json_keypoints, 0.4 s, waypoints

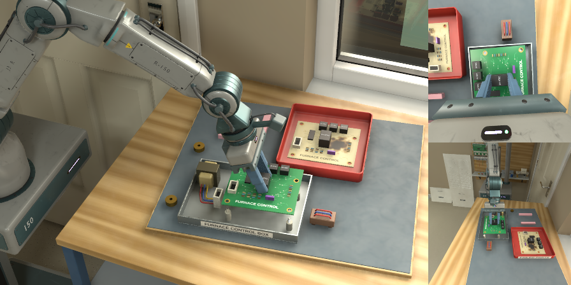R 660 108 83, 34 4 -94, 13 -99 1, 33. Base. Camera 1000 -872 1122, -31 68 -67, 93 37 -5
{"arm": {"points": [618.6, 103.6, 195.8, 656.4, 134.4, 83.0, 663.5, 81.6, 83.5]}, "base": [0.0, 0.0, 0.000]}

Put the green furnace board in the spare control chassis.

{"arm": {"points": [620.1, 101.1, 188.7, 659.1, 127.4, 75.9, 664.1, 81.4, 76.4]}}
